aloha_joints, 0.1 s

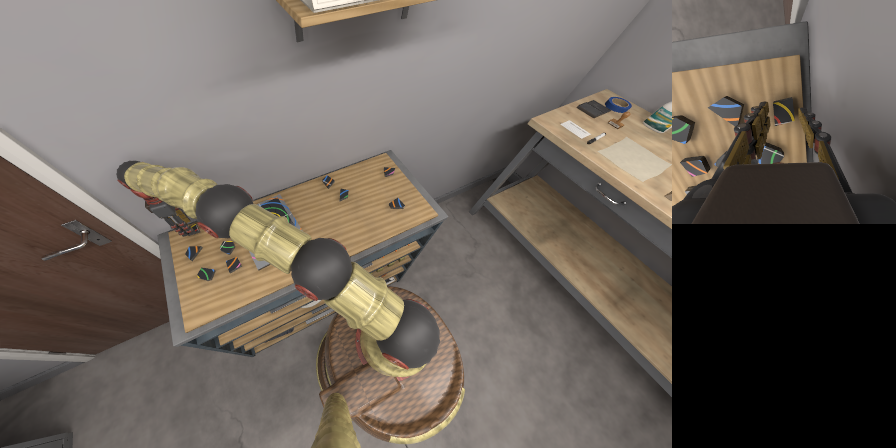R joints -34 62 11 38 0 68 -52, 719 467 60, 0 0 -100, 100 -8 0, 48. Torso joints 274. Base. Camera 42 169 869, 46 -23 -86, -44 -90 1
[-0.595, 1.079, 0.196, 0.668, 0.001, 1.190, -0.899, 0.37, 0.274, 0.000, 0.000, 0.000]

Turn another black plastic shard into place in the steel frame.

[-0.595, 1.074, 0.199, 0.674, 0.001, 1.186, -0.899, 0.37, 0.274, 0.000, 0.000, 0.000]
